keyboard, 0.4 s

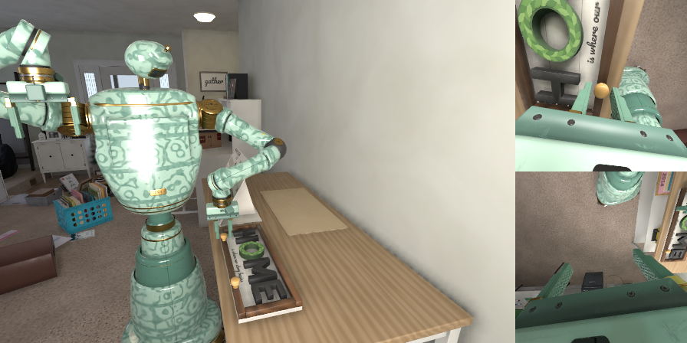R -532 89 667, 0 100 0, 91 0 41, 110. L -127 492 847, 0 100 1, -98 0 -18, 34. Base. Camera 548, 0 29 96, 100 1 0

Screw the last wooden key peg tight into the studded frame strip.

L> d1 q51 l1
